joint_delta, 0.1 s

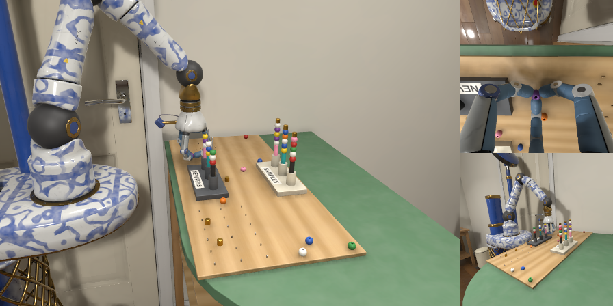R joints -61 21 -44 125 21 42 -58, 392 133 25, 0 -1 -100, 50 87 -1, 11, tips 0 -14 132, 12 7 132, -11 6 132. Torso joints 488. Base. Camera 275 -876 446, 21 90 -37, 97 -22 1

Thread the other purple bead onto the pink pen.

R478444465474434565541489t500503498i496498497m504498497 B500500500
